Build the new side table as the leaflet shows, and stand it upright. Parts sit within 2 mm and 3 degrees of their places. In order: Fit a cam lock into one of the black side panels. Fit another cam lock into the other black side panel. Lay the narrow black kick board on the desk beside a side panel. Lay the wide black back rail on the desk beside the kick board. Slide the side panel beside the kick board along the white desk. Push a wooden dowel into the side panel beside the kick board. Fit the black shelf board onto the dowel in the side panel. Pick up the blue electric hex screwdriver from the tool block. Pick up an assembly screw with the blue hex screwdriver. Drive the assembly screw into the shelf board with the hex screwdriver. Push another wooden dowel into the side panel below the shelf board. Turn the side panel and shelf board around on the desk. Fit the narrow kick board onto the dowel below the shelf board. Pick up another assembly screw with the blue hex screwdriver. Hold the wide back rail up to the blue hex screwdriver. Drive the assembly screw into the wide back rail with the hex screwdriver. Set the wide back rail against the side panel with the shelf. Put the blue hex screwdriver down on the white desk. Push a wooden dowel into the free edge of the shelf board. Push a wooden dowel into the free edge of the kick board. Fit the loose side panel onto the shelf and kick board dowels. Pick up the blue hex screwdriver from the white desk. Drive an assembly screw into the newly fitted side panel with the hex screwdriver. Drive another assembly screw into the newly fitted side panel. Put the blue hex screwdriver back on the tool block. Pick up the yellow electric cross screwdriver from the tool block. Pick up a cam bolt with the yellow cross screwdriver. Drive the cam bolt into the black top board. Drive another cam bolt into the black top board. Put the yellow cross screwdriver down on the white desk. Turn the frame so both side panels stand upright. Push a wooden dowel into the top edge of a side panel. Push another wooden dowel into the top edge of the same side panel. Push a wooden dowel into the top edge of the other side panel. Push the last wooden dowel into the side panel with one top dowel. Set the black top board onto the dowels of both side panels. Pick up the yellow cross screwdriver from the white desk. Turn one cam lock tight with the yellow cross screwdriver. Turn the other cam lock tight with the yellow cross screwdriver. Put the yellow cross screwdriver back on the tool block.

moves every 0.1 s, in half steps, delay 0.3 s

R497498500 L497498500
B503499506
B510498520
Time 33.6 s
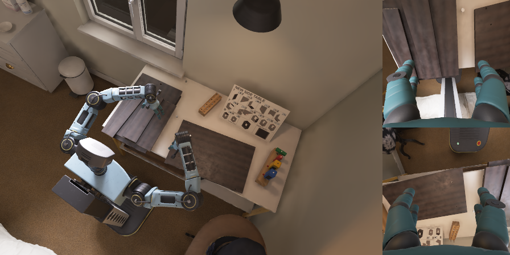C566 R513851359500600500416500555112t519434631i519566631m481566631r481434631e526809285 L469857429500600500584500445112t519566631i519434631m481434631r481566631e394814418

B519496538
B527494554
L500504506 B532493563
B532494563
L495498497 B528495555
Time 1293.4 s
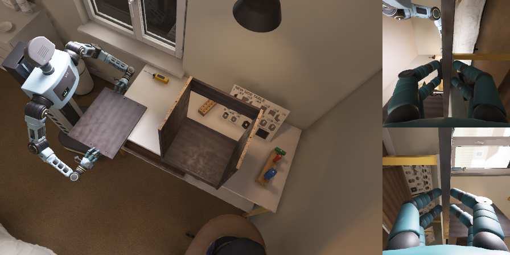C566 R370928383552500586500400500016t519483630i519515629m481515629r481484629e286901381 L392928500464500407500600500021t519519630i519482630m481483630r481517630e346895572

Li500505500m500505500r500495500
Rt500505500i500495500m500494500r500506500 Lt500495500i500506500m500506500r500494500
Rt500505500i500495500m500495500r500506500 Lt500494500i500506500m500506500r500494500
Rt500505500i500495500m500495500r500506500 Lt500494500i500505500m500506500r500494500
Rt500505500i500495500m500495500r500506500 Lt500497500i500506500m500506500r500499500
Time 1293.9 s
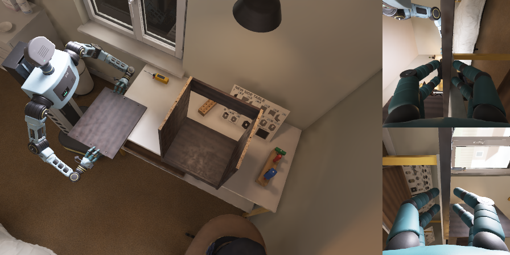C566 R370928383552500586500400500023t519481631i519520631m481519631r481481631e286901381 L392928500464500407500600500020t519518632i519482631m481482631r481517632e346895572

Rt500501500i500495500m500495500r500501499 Lt500491496i500513494m500513494r500486494
Rt500502500i500499500m500498500r500503499 Lt500476486i500534478m500534477r500464477
Rt500517492i500477489m500476488r500526487 Lt500465474i500547457m500547456r500451456
Rt500531480i500459469m500458468r500544467 Lt500463471i500548451m500549450r500450449
R498498501t500538470i500451451m500451449r500551448
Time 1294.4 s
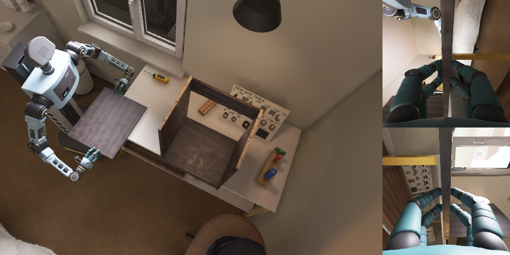C566 R370928383552500586500400500012t519486632i519514631m481514632r481485632e286901381 L392928500464500407500600500011t519514632i519487632m481487632r481514632e346895572

Rr500550449 Lt500464473r500451450
Rt500536472
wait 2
R497492500 L500492503
R497484500 L500486503500502500500
R497478500 L500480503
R497472500 L497472503
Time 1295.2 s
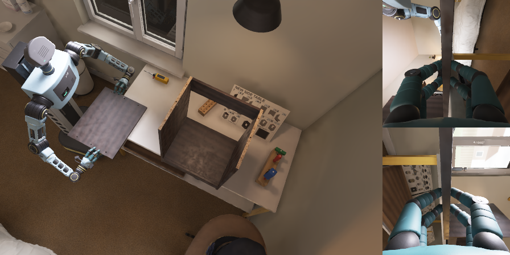C566 R371928383552500585499400500007t519488630i519512631m481512631r481488631e286901381 L392928500464500407500600500007t519512630i519489631m481489631r481512631e346895571

R497462500500500500500 L497462503
R497446500 L497450503
R497434500 L497436503
R497428500 L498428501e496474527
R497430500 L497428503e499472527
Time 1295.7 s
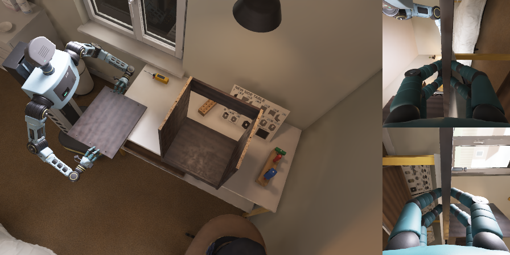C566 R371925383552500585500400500007t519488630i519512630m481511631r481488631e284900381 L392925500464500407500600500007t519512630i519489631m481489631r481513631e345894573

R497436500 L497434503e501476523
R497452500 L497454503e500484516
hold
L498488501
hold
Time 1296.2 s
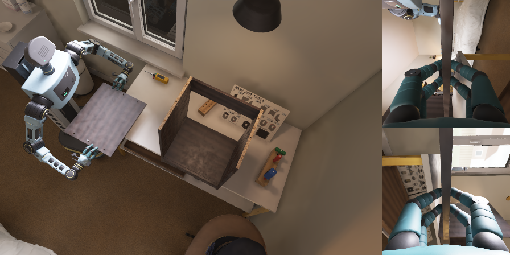C566 R371914383552501585501400500007t519488630i519512630m481511631r481488631e280898380 L392913500464500407500600501007t519512630i519489631m481489631r481513631e344889578

hold
hold
R497494500 L497494503
R497488500e500490494 L497490503e502492499
R497480500e500482494 L498482504e502484499
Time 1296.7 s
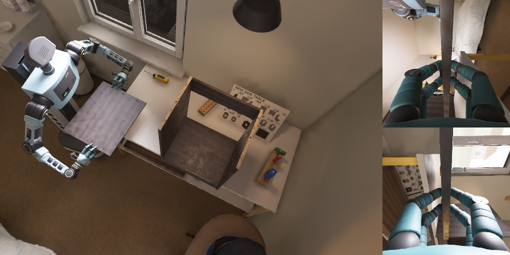C566 R371909383552500585501400500007t519488630i519512630m481511631r481488631e280898380 L392909499464500407500600500007t519512630i519489631m481489631r481513631e344888579

R497470500e502470496 L498472504e502474499
R496462501t500536473e502464499 L498462504e502464499
R497452500e502454499 L497452503e503454500
R497444500e502448499 L497442503e501448502
R497434500e500444497 L497434503e501442502
R497428500e500442497 L497428503e501440504
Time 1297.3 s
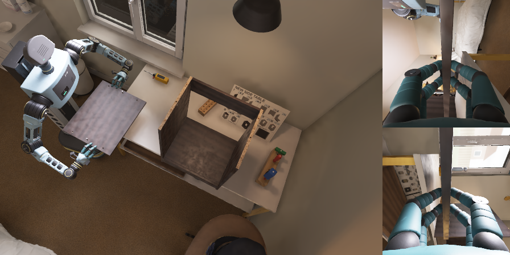C566 R371906383552500585501400500007t519488630i519512630m481511631r481488631e279894379 L392906500464500407500600500007t519512630i519489631m481489631r481513631e344885579

R496430501e500442497 L497430503e503440503
R496434501e502444499 L500436503e503442500
R496440501e502444499 L500440503e502444499
R497440500e502444499 L500442503e502446499
R497440500e503444497 L497440503e502444499
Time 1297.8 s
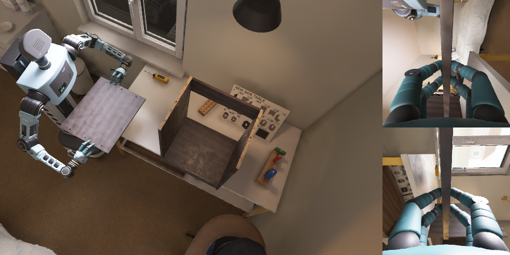C566 R371894383552500585501400500007t519488630i519512630m481511631r481488631e279883379 L392893500464500407500600500007t519512630i519489631m481489631r481513631e344873580

R497438500e503444497 L497440503e501444502
R497440500e503444497 L497440503e503444500
R497440500e503444497 L497440503e503444500
R497442500e503444497 L497442503e502444499
R497438500e502444499 L497440503e503444500
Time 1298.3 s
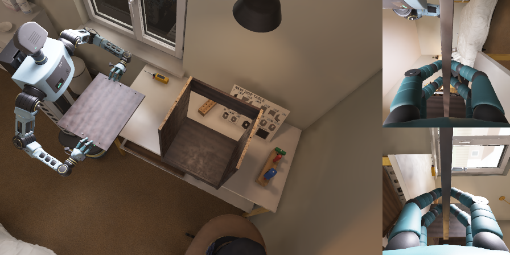C566 R371882383552500585501400500007t519488630i519512630m481511631r481488631e279872379 L392882500464500407500600500007t519512630i519489631m481489631r481513631e344862579

R496440501e502444499 L497442503e503444500
R496440501e502444499 L497442503e503444500
R496444501e502444499 L497444503e502446499
R497442500e503444497 L497440503e502446499
R497442500e503446497 L497440503t500464474i500548451r500451449e502446499
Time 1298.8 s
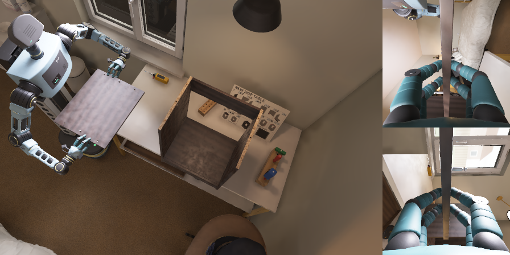C566 R371870383552500585500400500007t519488630i519512630m481511631r481488631e279860379 L392870500464500407500600500007t519512630i519489631m481489631r481513631e344850580

R497442500e504446499 L497442503e503446500
R496440501t500536474i500453451e502446499 L497442503e503446500
R496442501e502446499 L497444503e503446500
R496440501e502446499 L497442503e503446500
R497442500e503446497 L497442503e503446500
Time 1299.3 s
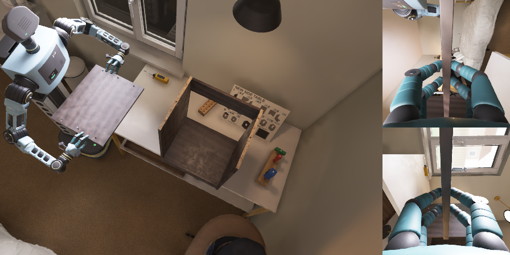C566 R371859383552500585501400500007t519488630i519512630m481511631r481488631e279849379 L392859500464500407500600500007t519512630i519489631m481489631r481513631e344839579

R497444500e504446499 L497444503e502446499
R497442500e503444497 L497442503e502446499
R496440501e502444499 L497440503e502444499
R496438501e502444499 L497438503e503444500
R496440501e502446499 L497440503e503444500
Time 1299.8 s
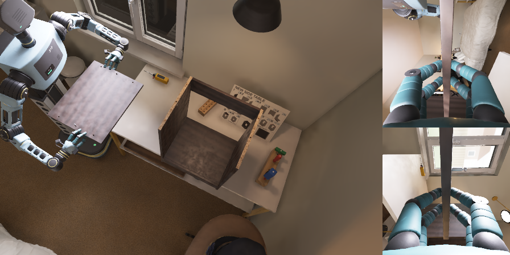C566 R371848383552500585501400500007t519488630i519512630m481511631r481488631e279838379 L392848500464500407500600500007t519512630i519489631m481489631r481513631e344828580

R496442501e503446497 L497442503e503446500
R497442500e503446497 L497444503e502446499
R497444500e504446499 L497444503e502446499
R496446501e504446499 L497448503e503446497
R496454501e506446500 L497454503e505448496
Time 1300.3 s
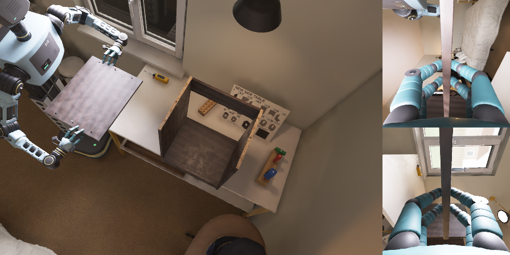C566 R371838383552500585501400500007t519488630i519512630m481511631r481488631e279827379 L392838500464500407500600500007t519512630i519489631m481489631r481513631e344817580

R496462501e504458499 L497462503e503460497
R496472501e504472499 L497472503e503474497
Re503486497 Le502488499
hold
hold
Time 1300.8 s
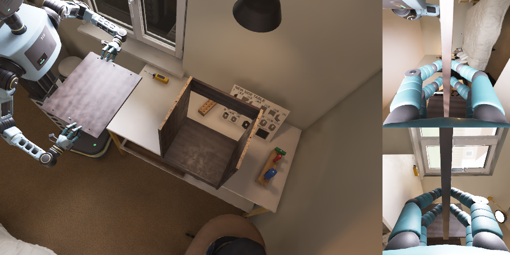C566 R371828383552500585500400500007t519488630i519512630m481511631r481488631e279816379 L392827500464500407500600500007t519512630i519489631m481489631r481513631e344806579

hold
R503494500504498507500 L500484503502500506500
R510494499507498515500 L503474503506498513500
R520492499512496524500 L508460504512498524500
R526492499517496530500 L514452504516496531500
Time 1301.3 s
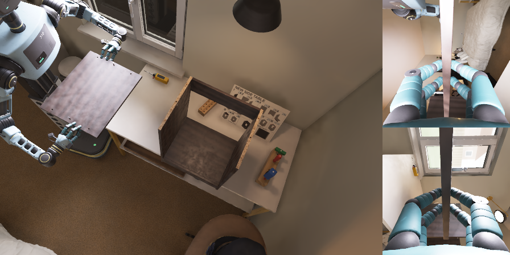C566 R371826383552500585501400500007t519488630i519512630m481511631r481488631e279814379 L393826500464500407500600500007t519512630i519489631m481489631r481513631e344805579

R528492502518494534500 L517444504517496536500
R528492502519494539500 L518442503518496537500e522460526
R527492504519494539500 L518442503518496537500t500465475i500548450r500451448
R527492504519496539500 L520442502519496539500e521468516
R524490504518496540500 L523442502518496540500e516484507
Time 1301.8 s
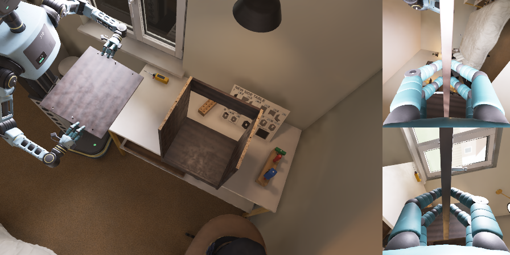C566 R376826383549501587520402490007t519488630i519512630m481511631r481488631e283813376 L395818500466502406480598510007t519512630i519489631m481489631r481513631e345801582

R522490505518494540500t500535475m500452449 L523442502517494538500e514496498
R519488505518494540500 L524444501515494540500e515500496
R518488506518494540500 L524446501515494540500e518502493
R515486506518496540500 L524446501515496540500e523500494
R514486507518496540500 L524448501515496540500e526494497
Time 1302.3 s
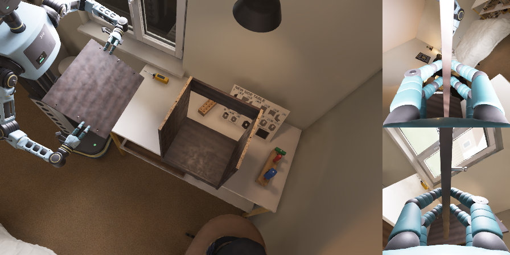C566 R381825384546504589544413480007t519488630i519512630m481511631r481488631e289811371 L400809500468506405456588520007t519512630i519489631m481489631r481513631e349795585

R512484508517496538500 L526448499515496540500e529492497
R509484508517494538500 L526450499515494540500e529494494
R509482508517494538500 L527450501515494540500e529502488
R506482508518494540500 L526452499515494540500e529502488
R506480508516496541500 L527454501513496541500
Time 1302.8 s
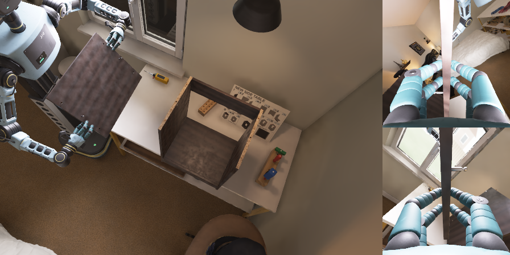C566 R386823386541505591570434472007t518488630i519512630m481511631r481488631e293809368 L407798499470508405430566528007t519512630i519489631m481489631r481512631e353794585

R505480509516496541500 L527456501513496541500
R502476509515496540500 L527458501513494541500e533486493
R501476510515494540500 L525458502512494539500e531494490
R499474508515494540500 L525460502512494539500e529494488
R498474510513494541500 L525462502512494539500
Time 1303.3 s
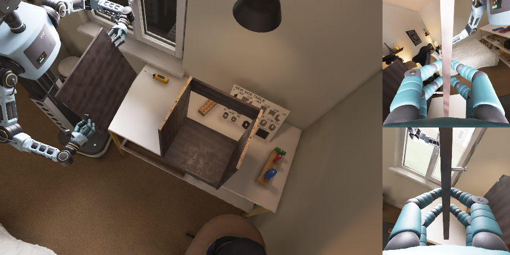C566 R388820387536507593587461469007t518488630i519512630m481511631r481488631e297807365 L413789499470510405414539531007t519512630i519489631m481489631r481512631e359793583

R498470510513496541500 L525462502513494541500
R495470509513496541500 L525464502512494542500
R495466509513496541500 L524466504511494541500e529492488
R492466509513494541500 L522468505511494541500e527502483
R492464509513494541500 L521470506511494541500
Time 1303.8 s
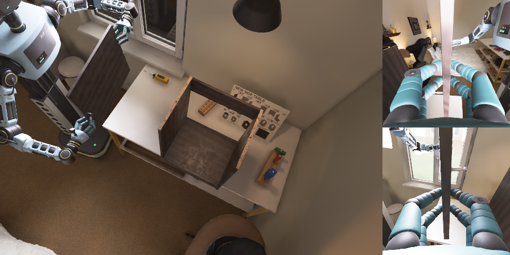C566 R388817389531507595595488470007t518488630i519512630m481511631r481488631e299804362 L419783498471511405406513530007t519512630i519489631m481489631r481512631e365790582

R492462509513494541500 L519472505511494541500
R492462509512496542500 L519474505509494542500
R489460509512496542500 L518474506509494542500
R489458509512494542500 L516476507509494542500
R489456509512494542500e508476485 L515478508509494542500
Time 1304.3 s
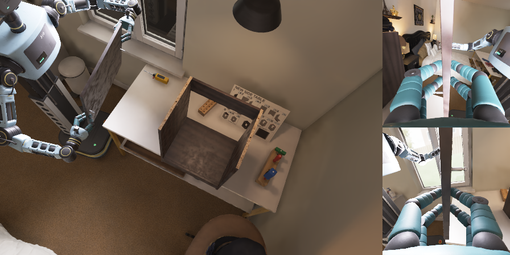C566 R388810391525507597594522474007t518488630i519512630m481512631r481488631e300800359 L425777499471511405406479526007t518512630i519489631m481489631r481512631e370788580

R489456509512494542500e510476484 L513480510509494542500e517504486
R489454509512496542500 L512482511509494542500
R489452509512496542500 L511482509509494542500
R491452508510496544500 L509484511509494542500e511502491
R490450506509494542500 L506484510508494543500e508508488
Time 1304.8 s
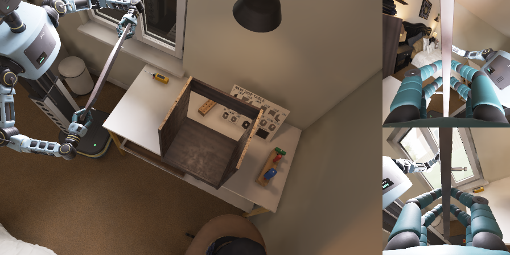C566 R387802393519506598584551480007t518488630i519512630m481512631r481488631e301796356 L429773500472509404416449520007t518512630i519489631m481489631r481512631e374786579

R491450508509494542500e515490496 L505486512508494543500
R491448508509494542500e514496498 L503488513508494543500t500465476i500548449m500548449e504508492
R491448508510496544500e516498500 L500488513506494542500e504510492
R492446506509496545500e516500500 L499490514506494542500e501516489
R492444506508496543500e520502502 L497490513505494543500e499516490
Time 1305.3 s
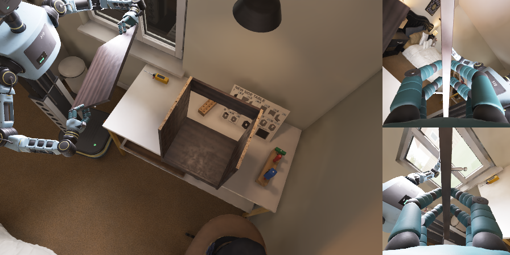C566 R386793395513505599565575487007t518488630i519512630m481512631r481488631e302791354 L432771502473507404435425512007t518512630i519489631m481489631r481512631e375787577

R494444505508496543500 L496490514506494545500e497510497
R495444507508494543500t500535476i500452450m500451448e524500501 L494492515506494545500e494508500
R497444505508494543500e525502502 L492492515505494543500e493512498
R498444507508496543500 L490492516505494543500e492516496
R500444506506496542500 L489494515503496541500e489518496
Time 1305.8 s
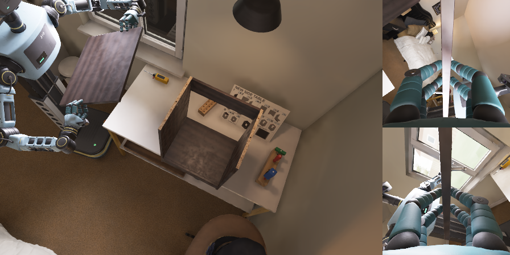C566 R385784396509504600542590493007t518488630i519512630m481512631r481488631e304791354 L433770504476504403458410507007t518512630i519489631m481488631r481512631e375789576

R500446506505496540500e527494501 L489494515505496540500e488510502
R500454503505496535500e527500504 L487494513504496533500e490508503
R500462503505498527500e524506506 L488494510502496527500e490506503
Le494506500
R496484501502500509500 L493494504499498508500
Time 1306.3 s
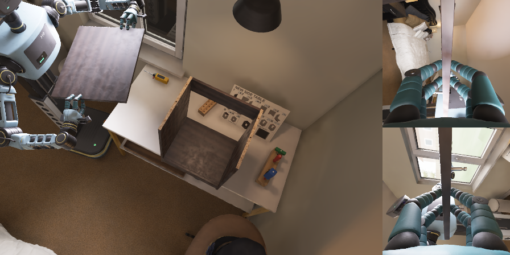C566 R386772398504502600510599498007t518488630i519512630m481512631r481488631e309789353 L432769507478501402489401501007t518512630i519489631m481488631r481512631e372792576

R494492500
hold
L494496502
hold
hold
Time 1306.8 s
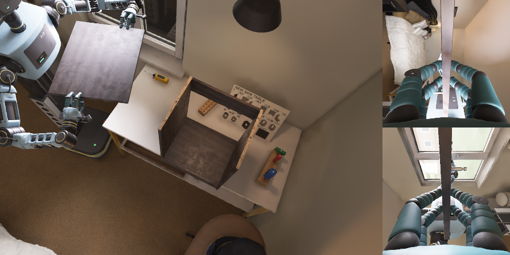C566 R386768398503501600500600499007t518488630i519512630m481512631r481488631e312790354 L431769507480500402499400500007t518512630i519489631m481488631r481512631e370793577

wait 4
Re500494497 Lt500466477m500548448
Re494474487
Re490456479
Re488446476
Re489442478
Re493452482
hold
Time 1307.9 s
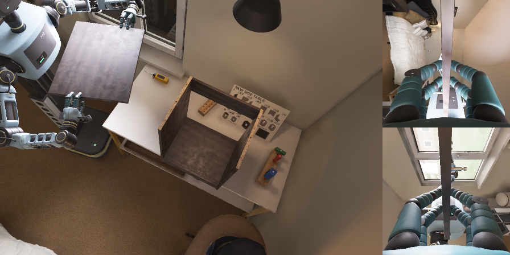C566 R387768398502501600500600499007t518488630i519512630m481512631r481488631e311787352 L431769508480500402499400500007t518512630i519489631m481488631r481512631e370793577

hold
Rt500534477m500452447r500549450
hold
hold
hold
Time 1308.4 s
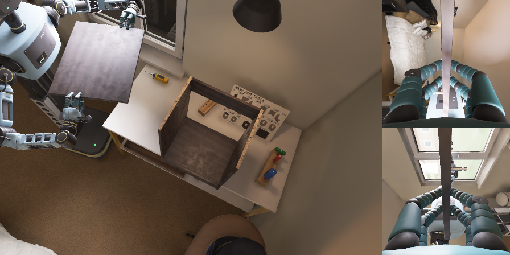C566 R387768398503500600500600500007t518488630i519512630m481512631r481488631e309778349 L431769507480500402499400500007t518512630i519489631m481488631r481512631e370793577

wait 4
R494484502 L495482504500500500500
R494472502501500502500e509512505 L494470505501500502500
R494462502e512512505 L494460505
R494462502503500503500e512512505 L492460506e510496494
R494470502e511508504 L493470504
Re507504502
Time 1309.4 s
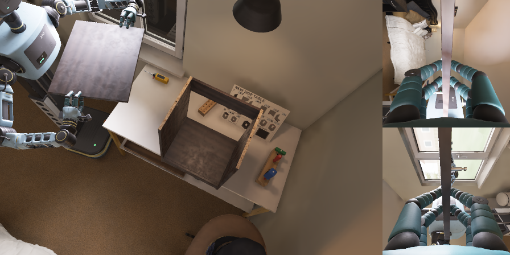C566 R387766398503501600500600499007t518488630i519512630m481512631r481489631e309778349 L431767508480500402499400500007t518512630i519489631m481488631r481512631e371792577

L494490502
hold
hold
B498496499
B494486497
B487472493
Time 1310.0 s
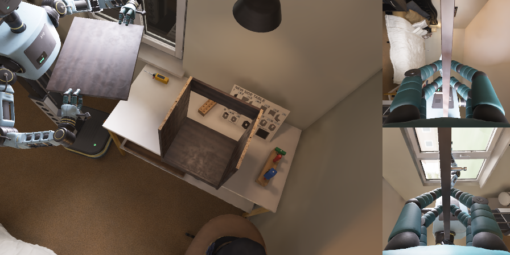C566 R387762399502500600499600500007t518488630i519512630m481512631r481489631e310780349 L431763508480500402500400500007t518512630i519489631m481488631r481512631e372791577

B481458490
B477450487
B476448487
B478452488
L502500512498498501500 B483461491
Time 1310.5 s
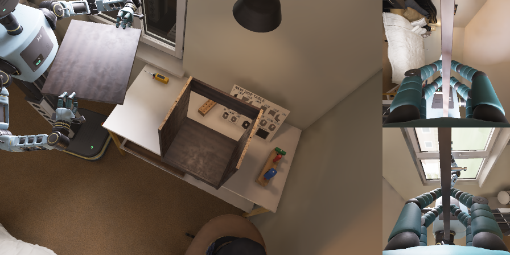C566 R380762391504501600499600500007t518488630i519512630m481512631r481489631e300779341 L426764500478500402500400500007t518512630i519489631m481488631r481512631e366791568

L511502519 B489475494
B496490498
B500495505
B503492513
L493496501500500500500 B505484522
